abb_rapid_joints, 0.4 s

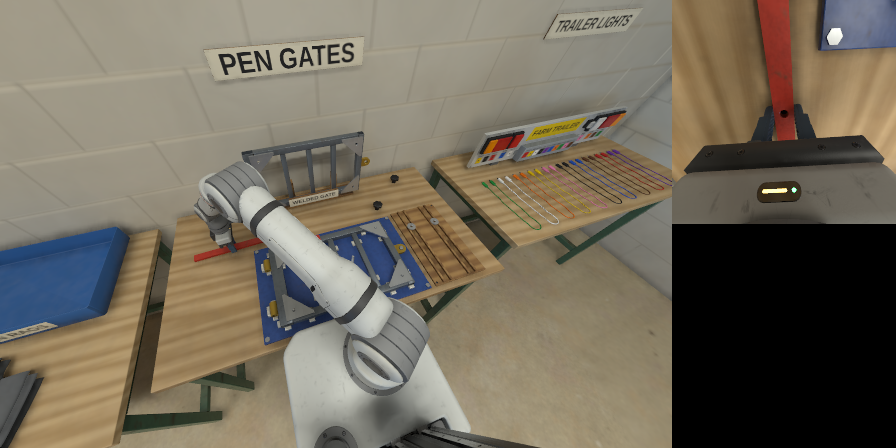R joints -34 63 73 0 45 121, 608 367 9, 0 0 -100, -100 -4 0, 28. Torso joints 598. Base. Camera -2 127 776, 60 -20 -78, -31 -95 0
MoveAbsJ [-33.8,62.7,72.8,0.1,44.8,121.2], vmax, fine, tool0;
g_MoveTo 27.9;
Set_torso [598.3];
Set_base [0.0,0.0,0.0];

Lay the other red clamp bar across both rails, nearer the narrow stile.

MoveAbsJ [-31.7,50.8,84.9,0.1,44.2,110.8], vmax, fine, tool0;
g_MoveTo 0.9;
Set_base [0.1,0.0,0.0];
